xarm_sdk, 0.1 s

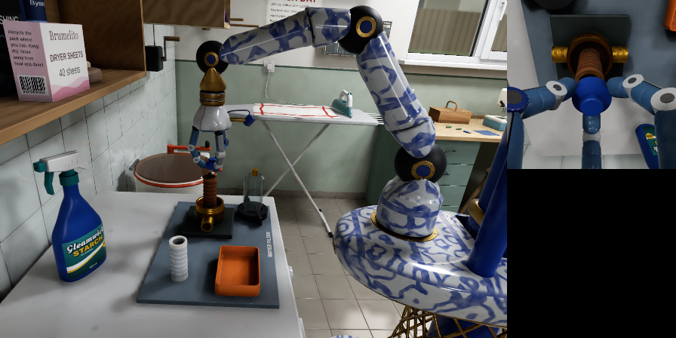R 560 44 192, 0 1 -100, 34 94 1, 29, tips 0 -23 146, 20 12 146, -18 10 146. Base. Camera 344 787 500, 13 -91 -38, -98 -17 6
arm.set_servo_cartesian([560.0, 44.1, 192.1, 179.7, -0.2, 160.3])
arm.set_gripper_position(173)
arm.move_thumb(0.0, -23.3, 145.9)
arm.move_index(20.4, 12.0, 146.1)
arm.move_middle(-17.7, 10.3, 146.2)
base.move(0.0, 0.0, 0.0)

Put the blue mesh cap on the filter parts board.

arm.set_servo_cartesian([523.2, 59.2, 193.8, 179.7, -0.2, 160.3])
arm.set_gripper_position(81)
arm.move_thumb(0.0, -2.2, 135.9)
arm.move_index(-5.0, -4.0, 130.0)
arm.move_middle(8.1, -4.3, 130.0)
